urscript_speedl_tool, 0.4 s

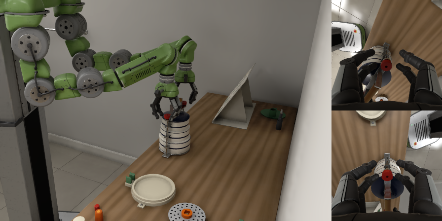R 15 516 1157, 0 100 0, -90 0 43, 43, tips 18 -30 147, 18 30 146, -18 28 147, -18 -27 147. L 99 517 1351, 0 100 0, 100 0 5, 54, tips 19 36 147, 18 -35 147, -18 -32 147, -18 32 146. Base. Camera 724, 1 39 92, 100 -3 0

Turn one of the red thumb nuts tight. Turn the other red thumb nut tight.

speedl(in_tool([0.009, -0.002, -0.110, 0.10, -0.08, 0.00]), a=5) # right
rq_move(170) # right
set_thumb([0.000, 0.004, 0.000]) # right
set_index([0.000, 0.000, 0.000]) # right
set_middle([0.000, 0.000, 0.000]) # right
set_ring([0.000, 0.000, 0.000]) # right
speedl(in_tool([0.037, 0.000, -0.118, -0.13, -0.02, 0.00]), a=5) # left
rq_move(134) # left
set_thumb([0.000, 0.000, 0.000]) # left
set_index([0.000, 0.000, 0.000]) # left
set_middle([0.000, 0.000, 0.000]) # left
set_ring([0.000, 0.000, 0.000]) # left
set_base([0.000, 0.000, 0.000])
